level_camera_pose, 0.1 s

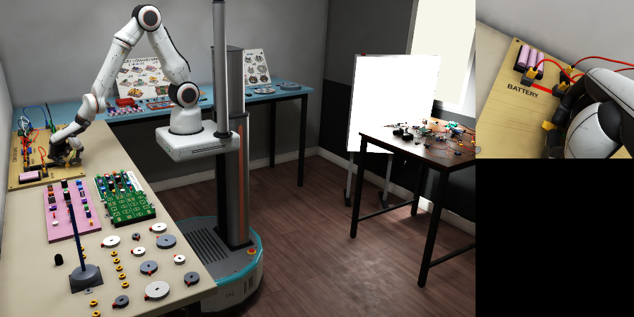R -732 647 1491, -4 100 -1, -99 -4 -15, 1, tips 25 49 154, 26 80 156, 9 62 98, -14 57 88, -30 57 79. Base. Camera 1516, -1 39 92, 100 2 0
R317662623496600499401496485001t500500500i500500500m500500500r500500500l500500500 B500500500

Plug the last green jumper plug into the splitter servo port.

R317659623496600499401496485000t501506497i501494498m500500496r500501496l500501497
